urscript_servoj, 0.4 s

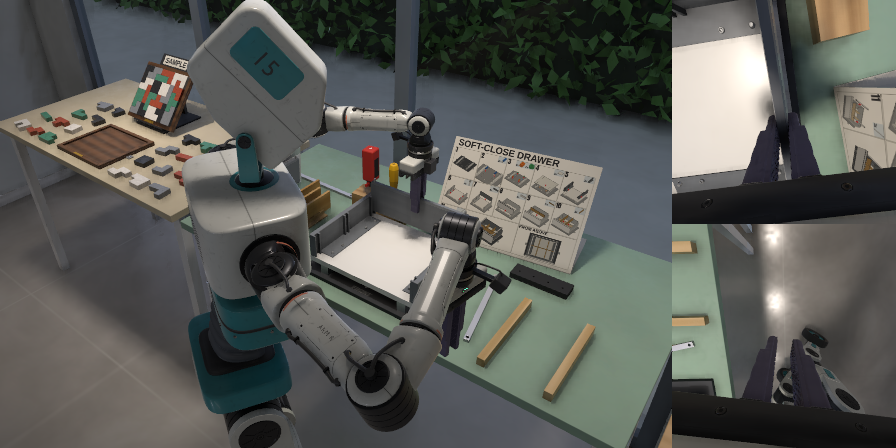R joints 107 82 -85 123 -75 107 113, 330 -360 214, -1 0 -100, -94 -35 0, 18. L joints 92 33 -88 74 91 -94 -19, 560 212 135, 0 -1 -100, 86 50 0, 12. Torso joints 401. Base. Camera -115 -1039 1027, 27 79 -56, 94 -35 -4
servoj([1.8681, 1.4244, -1.4855, 2.1497, -1.3136, 1.8632, 1.9785]) # right
rq_move(219) # right
servoj([1.6086, 0.5750, -1.5272, 1.2856, 1.5883, -1.6399, -0.3321]) # left
rq_move(232) # left
set_torso([0.401])
set_base([0.000, 0.000, 0.0000])

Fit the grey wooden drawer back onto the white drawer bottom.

servoj([1.8676, 1.4253, -1.4859, 2.1493, -1.3141, 1.8627, 1.9771]) # right
servoj([1.5737, 0.5769, -1.5320, 1.2895, 1.5675, -1.6059, -0.3321]) # left
rq_move(255) # left
set_base([0.000, 0.000, 0.0002])
